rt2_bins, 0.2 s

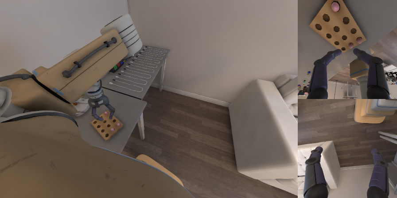R 340 -376 302, 0 0 -100, 0 100 0, 126, tips 0 -74 146, 0 74 147. L 191 385 99, -20 -20 -96, 72 -70 0, 30, tips 0 23 146, 0 -23 146. Base. Head 32 50. Camera 88 41 586, 54 34 -77, 53 -85 0

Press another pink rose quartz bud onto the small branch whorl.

0 128 128 128 128 128 128 0 128 128 128 128 128 128 120 108 114 118 137 123 194 128 128 128 128 128 128 128 128 128 128 128
